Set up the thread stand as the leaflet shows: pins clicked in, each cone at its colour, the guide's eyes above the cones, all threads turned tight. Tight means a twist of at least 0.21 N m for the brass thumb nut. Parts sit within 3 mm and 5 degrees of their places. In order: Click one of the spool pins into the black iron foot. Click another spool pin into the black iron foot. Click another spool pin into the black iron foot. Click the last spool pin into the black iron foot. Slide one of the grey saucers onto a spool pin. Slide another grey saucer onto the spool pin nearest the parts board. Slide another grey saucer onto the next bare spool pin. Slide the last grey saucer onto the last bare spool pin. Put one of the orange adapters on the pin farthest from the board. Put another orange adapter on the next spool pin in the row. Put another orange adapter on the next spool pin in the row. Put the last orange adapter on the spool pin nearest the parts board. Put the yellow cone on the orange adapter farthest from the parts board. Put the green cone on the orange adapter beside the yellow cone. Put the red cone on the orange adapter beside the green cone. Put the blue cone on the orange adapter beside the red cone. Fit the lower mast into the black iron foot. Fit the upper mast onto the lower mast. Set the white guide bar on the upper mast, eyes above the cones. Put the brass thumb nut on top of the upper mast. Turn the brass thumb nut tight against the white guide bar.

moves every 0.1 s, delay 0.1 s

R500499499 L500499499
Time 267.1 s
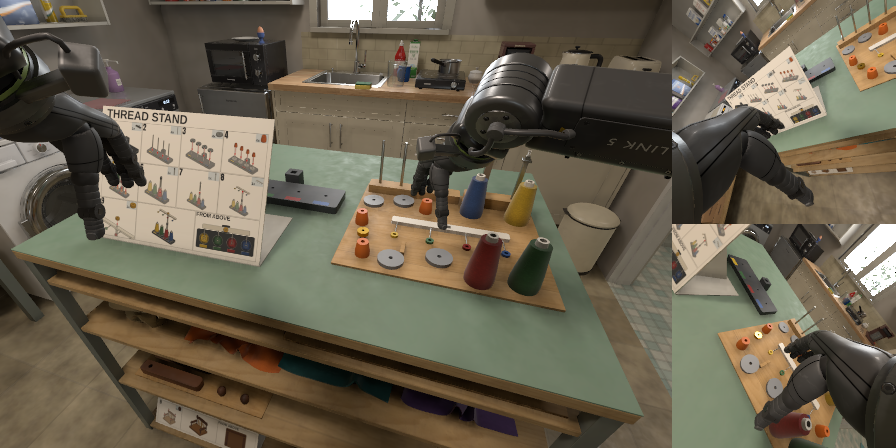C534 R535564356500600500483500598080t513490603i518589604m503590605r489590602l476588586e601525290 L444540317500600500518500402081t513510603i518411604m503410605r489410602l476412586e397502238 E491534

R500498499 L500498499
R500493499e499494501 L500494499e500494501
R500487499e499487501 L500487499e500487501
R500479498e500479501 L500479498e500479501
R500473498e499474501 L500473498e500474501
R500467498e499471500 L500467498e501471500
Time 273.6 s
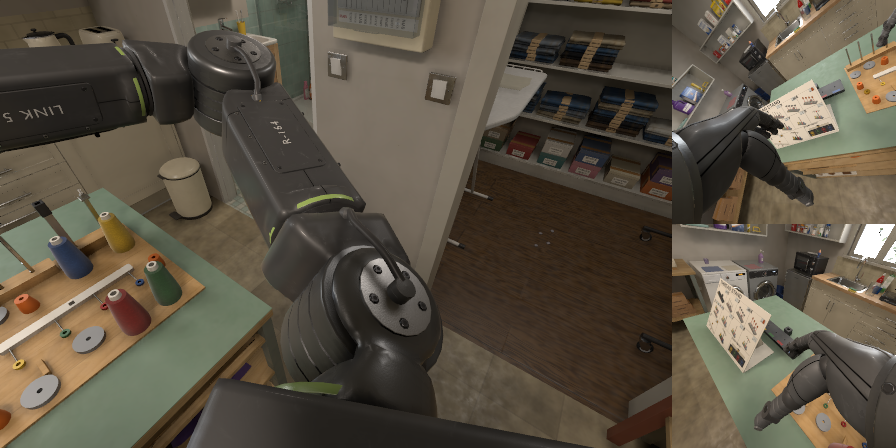C542 R387561276500583444401508513080t513489603i520589604m505590605r491534556l482533550e468533346 L397537205500600500599500484081t513510603i518411604m503410605r489410602l476412586e457499134 E420542

R496466468442508493500e496543506
R495459481438509491500e499547506
R493454497434511489500e503548505 Le499499502
R491452514431512487500e506550504
R492454527431511486500e508551502
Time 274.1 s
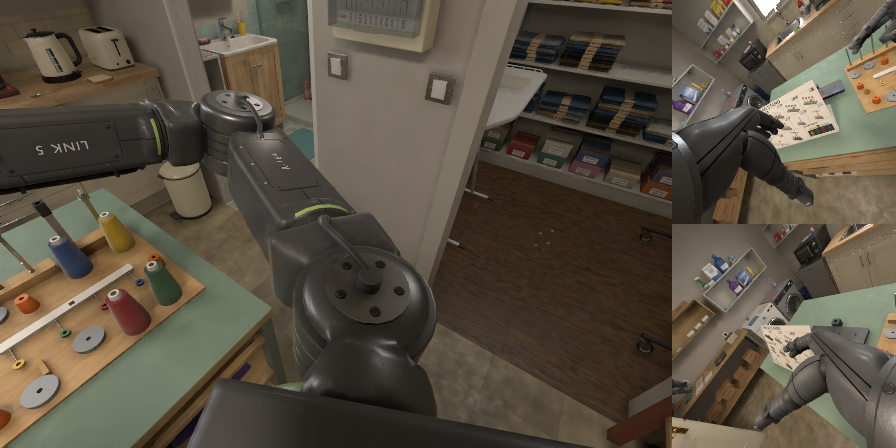C542 R385545262496515401405530508080t513489603i520589604m505590605r491534556l482533550e467550348 L397537205500600500599500484081t513510603i518411604m503410605r489410602l476412586e457499134 E420542

R497458533433508487500e510553500
R503464537435505489500e510555496
R509470544436504492500 L501500499
R512478556435504493500
R516487572435506494500e523561488
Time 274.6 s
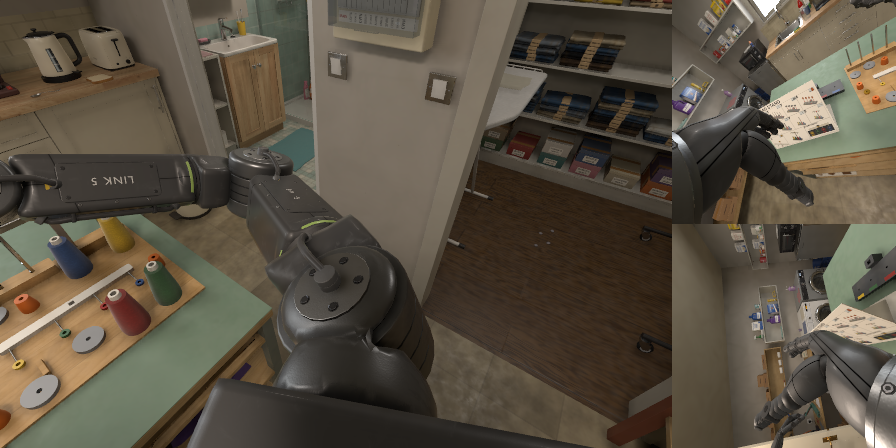C542 R383525276480431430413545480080t513489603i520589604m505590605r491534556l482533550e471571348 L397537205500600500599500484081t513510603i518411604m503410605r489410602l476412586e457498134 E420542

R520499588435507495500e530559486
R526511602435509497500e538555485
R535522615432510499500e544552483
R545531628427509501500e549546482
R556539636423507506500e551539482
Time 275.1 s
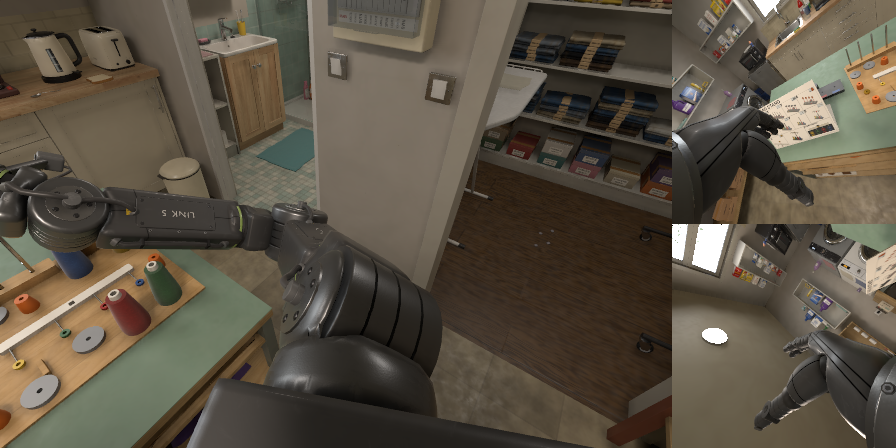C542 R390524316469406515413522456080t513489603i520589604m505590605r491534556l482533550e485593344 L397537205500600500599500484081t513510603i518411604m503410605r489410602l476412586e457498134 E420542

R567545635422507513500e552531483
R579550627424508519500e553523484
R589554614429511524500e554516484
R595562601433514525500e556511483
R599574590436516524500e557507481
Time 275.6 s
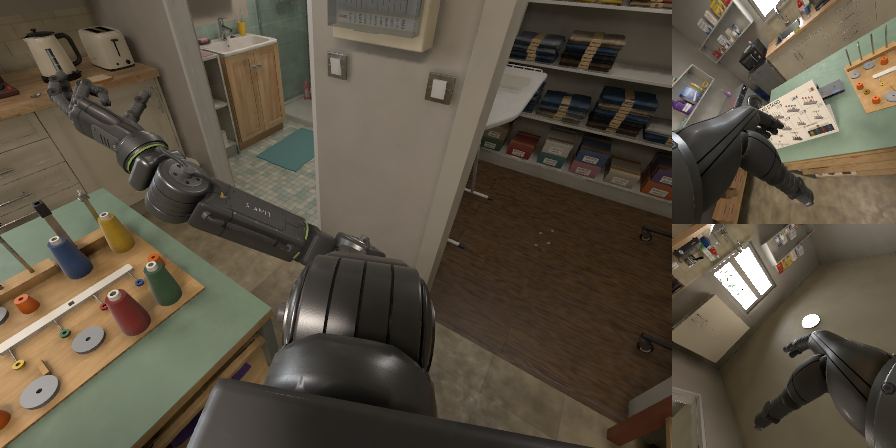C542 R417544373483467593411464471080t513489603i520589604m505590605r491534556l482533550e509605338 L397537205500600500599500484081t513510603i518411604m503410605r489410602l476412586e457498134 E420542

R602585579438518521500e558502480
R605587566440519520500e559496479
R608578550444521520500e557490479
R608563534450522521500e555484479
R607546520457524521500e552480479
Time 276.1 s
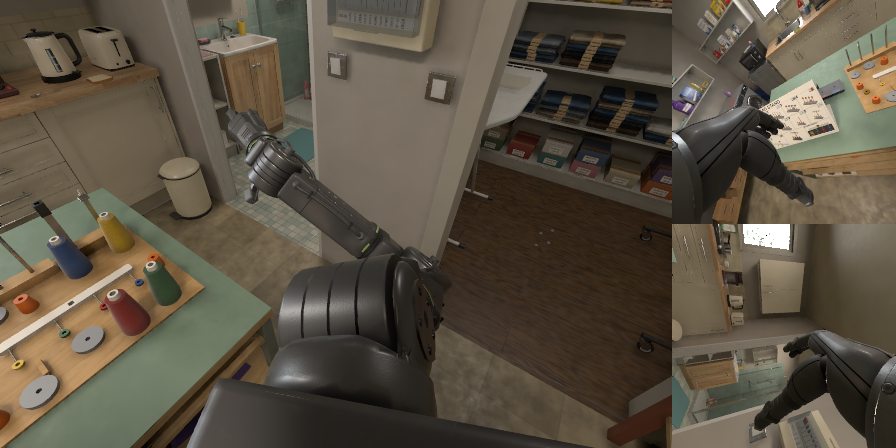C542 R459581407502551586428441537080t513489603i520589604m505590605r491534556l482533550e534605330 L397537205500600500599500484081t513510603i518411604m503410605r489410602l476412586e456498134 E420542

R606530509465527523500e549479477
R603517501474532524500e544481474
R593507495484535522500e536486472
R579500491493534518500e527491473
R563497490499530513500e519496476
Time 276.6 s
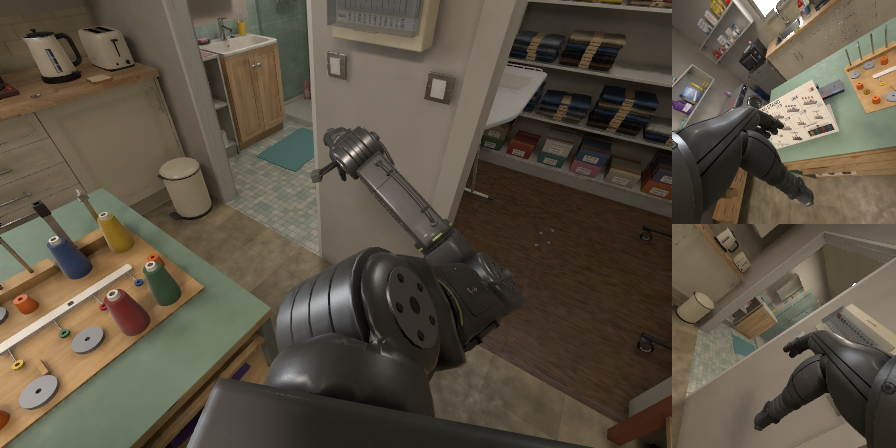C542 R501595411504587549471454584080t513489603i520589604m505590605r491534556l482533550e554598320 L397537205500600500599500484081t513510603i518411604m503410605r489410602l476412586e456498134 E420542

R550496490503526510500e514499479
R539496491504521507500e510499484
R529496493504516505500e507500487
R520497495503511504500e505500492
R512498496
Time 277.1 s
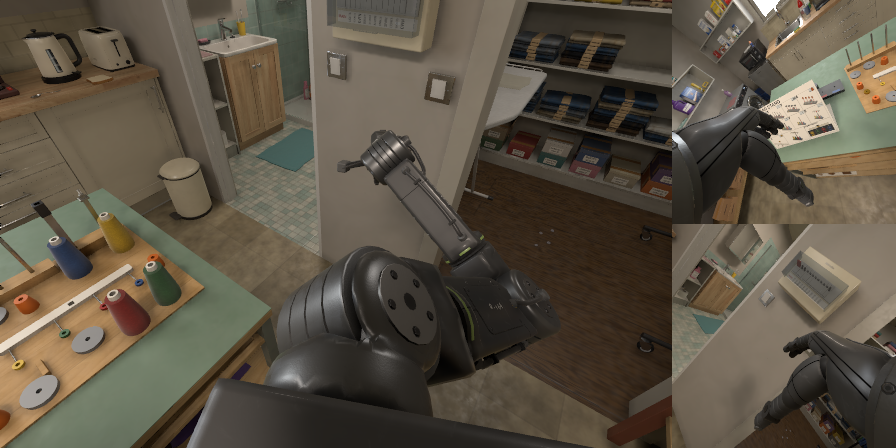C542 R522594408508587548509451587080t513489603i520589604m505590605r491534556l482533550e560597311 L397537205500600500599500484081t513510603i518411604m503410605r489410602l476412586e456498134 E420542

R506499498501503501500
hold
hold
hold
hold
hold
